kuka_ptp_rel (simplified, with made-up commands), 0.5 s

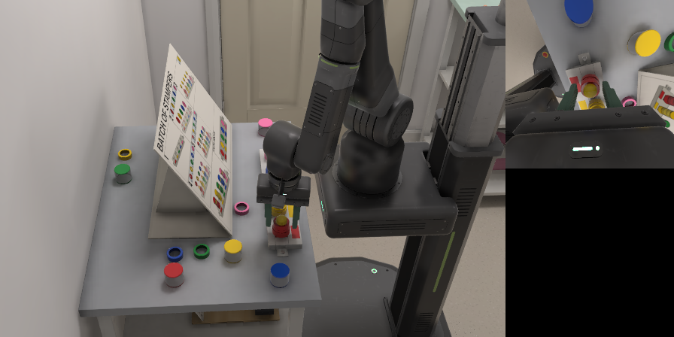R joints -47 33 131 -1 16 146, 275 132 55, 0 0 -100, 99 -14 0, 47. Torso joints 469. Base. Camera 385 1047 1013, -4 -75 -66, -100 5 0

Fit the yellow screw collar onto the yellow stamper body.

PTP_REL {A1 2.11, A2 -5.96, A3 -4.46, A4 0.71, A5 10.35, A6 -5.22}
GRIP(54.2)
